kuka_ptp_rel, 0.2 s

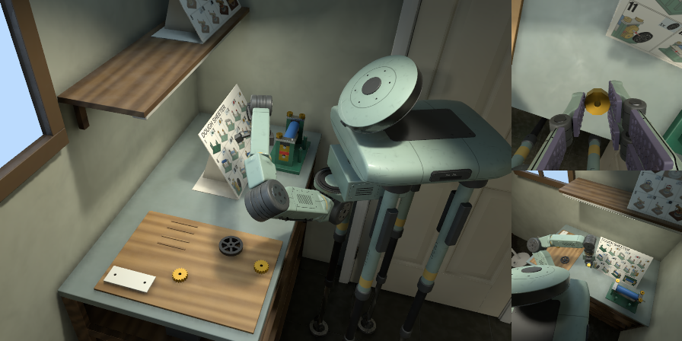R joints -39 118 51 123 44 103 -97, 450 -170 166, 0 2 -100, -5 -100 -2, 24. Torso joints 585. Base. Camera 653 1026 1082, -13 -78 -61, -99 14 3

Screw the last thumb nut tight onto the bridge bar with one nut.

PTP_REL {A1 9.32, A2 0.78, A3 -0.36, A4 -0.96, A5 -0.28, A6 0.20, A7 -12.70}
GRIP(15.3)
SET_torso({t1 0.8})
